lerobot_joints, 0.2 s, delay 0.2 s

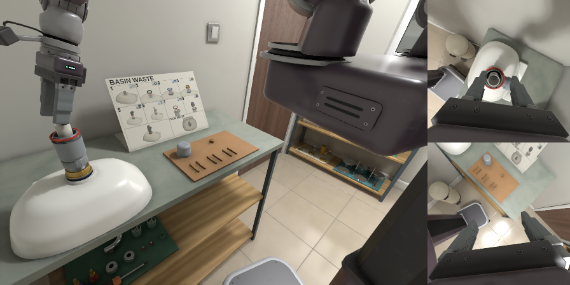R joints 8 -9 21 140 58 27 46, 318 -138 419, 26 35 -90, 94 -31 15, 94. L joints 49 39 33 70 -34 37 -79, 320 598 275, -18 30 -94, 84 54 0, 52. Torso joints 914. Camera -181 443 458, 78 -37 -50, -39 -92 6
{"right_j1.pos": 8.1, "right_j2.pos": -8.6, "right_j3.pos": 20.7, "right_j4.pos": 139.8, "right_j5.pos": 57.8, "right_j6.pos": 26.9, "right_j7.pos": 45.8, "right_grip.pos": 100, "left_j1.pos": 48.7, "left_j2.pos": 38.7, "left_j3.pos": 33.1, "left_j4.pos": 70.3, "left_j5.pos": -34.1, "left_j6.pos": 36.7, "left_j7.pos": -78.5, "left_grip.pos": 55, "t1.pos": 914.2}

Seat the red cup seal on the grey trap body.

{"right_j1.pos": 8.1, "right_j2.pos": -8.6, "right_j3.pos": 20.7, "right_j4.pos": 139.8, "right_j5.pos": 57.8, "right_j6.pos": 26.8, "right_j7.pos": 45.9, "right_grip.pos": 100, "left_j1.pos": 56.9, "left_j2.pos": 42.5, "left_j3.pos": 26.7, "left_j4.pos": 70.3, "left_j5.pos": -3.1, "left_j6.pos": 39.6, "left_j7.pos": -103.1, "left_grip.pos": 55, "t1.pos": 914.2}
